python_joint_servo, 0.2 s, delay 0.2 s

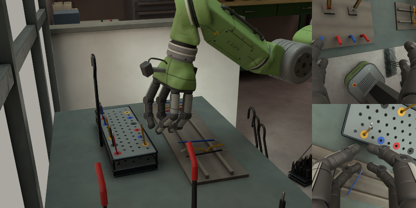R joints 18 15 40 69 50 -140 131, 591 -385 78, 23 -14 -96, -13 -98 12, 9, tips 18 -12 147, 18 13 146, -18 12 147, -18 -12 146. L joints -2 34 11 87 153 156 -167, 601 38 140, 11 -58 -81, -59 -69 41, 126, tips 18 74 147, 18 -74 147, -18 -74 147, -18 74 147. Torso joints 659. Base. Camera 1067 92 394, -65 -67 -37, -71 70 -3
right.servo_j([0.323, 0.263, 0.706, 1.207, 0.877, -2.446, 2.278])
right.gripper.move(0.009)
right.move_thumb(0.018, -0.012, 0.147)
right.move_index(0.018, 0.013, 0.146)
right.move_middle(-0.018, 0.012, 0.147)
right.move_ring(-0.018, -0.012, 0.146)
left.servo_j([-0.029, 0.586, 0.194, 1.512, 2.666, 2.719, -2.911])
left.gripper.move(0.126)
left.move_thumb(0.018, 0.074, 0.147)
left.move_index(0.018, -0.074, 0.147)
left.move_middle(-0.018, -0.074, 0.147)
left.move_ring(-0.018, 0.074, 0.147)
torso.move(0.659)
base.move(0.000, 0.000, 0.000)

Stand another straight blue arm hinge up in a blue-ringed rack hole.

right.servo_j([0.306, 0.126, 0.635, 1.553, 0.831, -2.479, 1.451])
right.gripper.move(0.008)
right.move_index(0.018, 0.012, 0.147)
right.move_ring(-0.018, -0.012, 0.147)
left.servo_j([-0.029, 0.578, 0.209, 1.502, 2.671, 2.713, -2.907])
